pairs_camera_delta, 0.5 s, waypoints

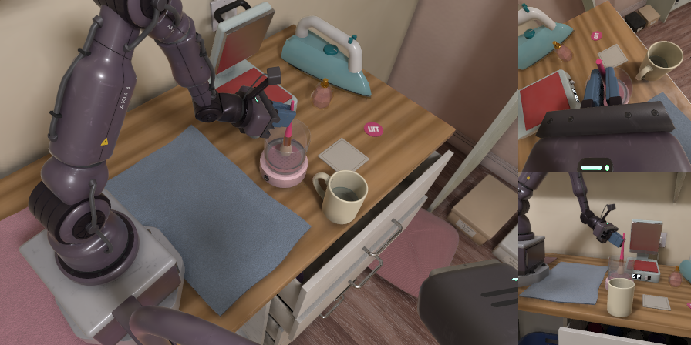R 54 -119 818, 82 2 57, 36 75 -55, 8. Camera 792, 3 -58 -81

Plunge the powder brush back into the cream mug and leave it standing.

position x=+29 y=-37 z=-80 rotation rx=+0.7 ry=+5.2 rz=+5.8 grip=-8
